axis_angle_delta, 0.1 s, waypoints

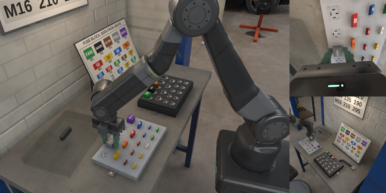R 570 90 19, 0 0 -100, -98 18 0, 40. Base. Camera 279 631 653, 23 -79 -58, -96 -27 -1

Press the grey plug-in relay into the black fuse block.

position: 0.1 0.0 0.1; rotation: 0.49 0.17 -0.86 0.3
base: 0.0 0.0 0.0
